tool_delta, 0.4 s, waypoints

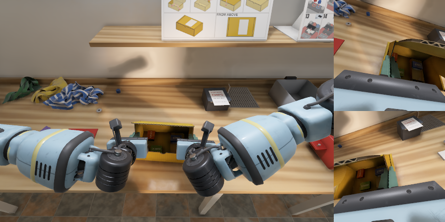R 90 446 304, 5 57 82, 100 1 -7, 2. L -111 447 314, 4 56 83, 100 -3 -2, 2. Base. Head 0 46. Camera 571, 0 71 70, 100 0 0

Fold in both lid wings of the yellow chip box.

R485500502503514495498 L485499503499513506498 B500500500
